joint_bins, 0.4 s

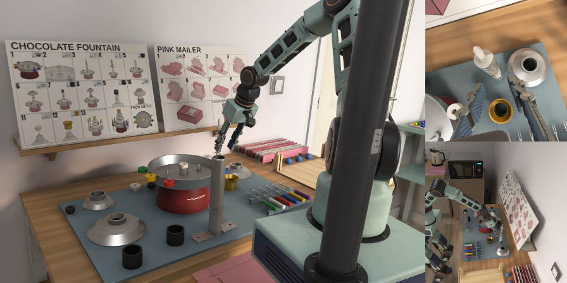R joints 37 38 38 102 -34 25 7, 640 -55 992, 43 8 -90, 18 -98 0, 46. Torso joints 403. Base. Camera -390 497 1358, 86 -42 -29, -42 -90 5

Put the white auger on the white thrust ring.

117 146 126 104 119 136 134 84 128 128 128 128
